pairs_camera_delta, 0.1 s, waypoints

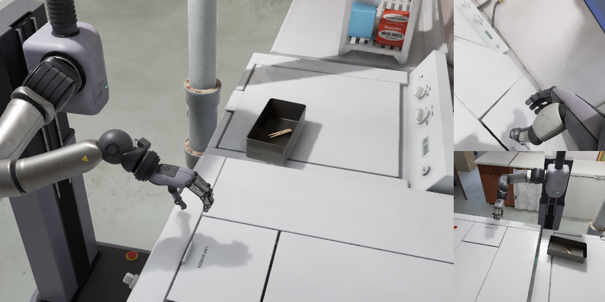R -65 108 1120, 37 80 48, 89 -17 -41, 48, tips 13 9 105, 18 69 105, 3 70 105, -11 70 103. Camera 873, 1 -80 -60

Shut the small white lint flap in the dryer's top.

position x=-5 y=-18 z=-11 rotation rx=+0.0 ry=-0.1 rz=+0.0 grip=-1 thumb thumb_x=+0 thumb_y=+1 thumb_z=+0 index index_x=+0 index_y=+0 index_z=+0 middle middle_x=+0 middle_y=+0 middle_z=+0 ring ring_x=+0 ring_y=+0 ring_z=+0
